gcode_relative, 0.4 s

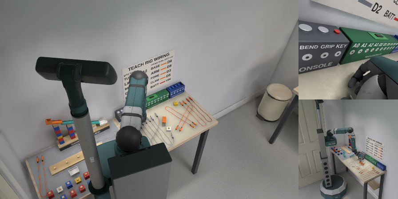R 534 -195 -3, 16 18 -97, 73 -69 0, 12, tips 18 28 107, 18 67 108, 6 43 74. Base. Camera -613 160 1449, 66 -24 -71, -34 -94 1

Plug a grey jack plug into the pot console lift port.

G91 G1 X-20.1 Y-7.0 Z-1.3 A0.0 B-0.4 C-1.6 S12.3
